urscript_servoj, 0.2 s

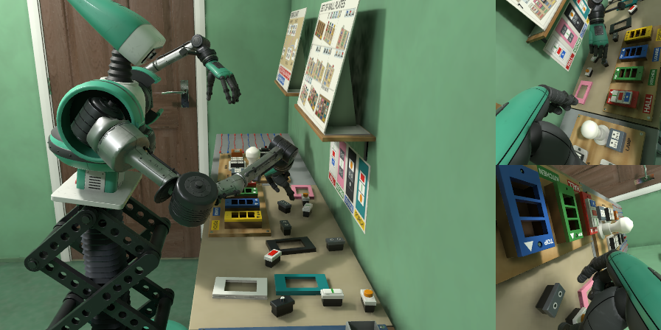R joints 62 29 -58 92 87 -64 -83, 522 32 63, 43 26 -87, -50 87 1, 40, tips 15 9 124, 15 84 125, 7 43 74, -10 40 66, -22 39 59. L joints 100 113 -60 124 125 -82 -27, 320 369 302, 2 0 -100, -71 70 -1, 96, tips 15 12 123, 21 -106 124, 4 -106 125, -13 -107 122, -28 -104 102. Torso joints 219. Base. Camera 369 -1270 546, 3 96 -29, 100 -3 0
servoj([1.0870, 0.5009, -1.0140, 1.6083, 1.5109, -1.1108, -1.4421]) # right
rq_move(149) # right
set_thumb([0.015, 0.009, 0.124]) # right
set_index([0.015, 0.084, 0.125]) # right
set_middle([0.007, 0.043, 0.074]) # right
set_ring([-0.010, 0.040, 0.066]) # right
set_little([-0.022, 0.039, 0.059]) # right
servoj([1.7505, 1.9759, -1.0549, 2.1656, 2.1846, -1.4266, -0.4794]) # left
rq_move(0) # left
set_thumb([0.015, 0.012, 0.123]) # left
set_index([0.021, -0.106, 0.124]) # left
set_middle([0.004, -0.106, 0.125]) # left
set_ring([-0.013, -0.107, 0.122]) # left
set_little([-0.028, -0.104, 0.102]) # left
set_torso([0.219])
set_base([0.000, 0.000, 0.0000])

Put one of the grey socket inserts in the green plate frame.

servoj([1.0710, 0.4964, -1.0273, 1.6001, 1.4891, -1.0923, -1.4423]) # right
rq_move(166) # right
set_thumb([0.015, 0.013, 0.124]) # right
set_index([0.015, 0.079, 0.125]) # right
set_little([-0.022, 0.040, 0.059]) # right
set_base([0.000, 0.000, 0.0001])
